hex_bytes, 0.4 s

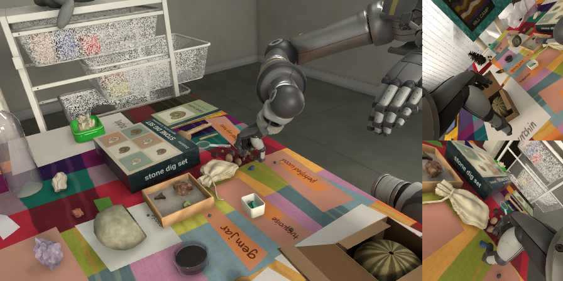R 62 447 729, 0 100 0, -70 0 71, 12, tips 14 22 90, 14 56 91, 5 37 62, -8 33 55, -18 33 50. L 276 241 489, 0 100 0, 87 0 50, 81, tips 13 10 103, 18 -89 104, 3 -90 105, -11 -90 102, -24 -88 86. Camera 475, -4 47 88, 100 9 0

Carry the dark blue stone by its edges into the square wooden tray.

7FC8029358007FA827EBA8027C181F7FB83E82780080A81B8017FB8148077F5821800800800800800800000800800800800800800800800800800800800800800800
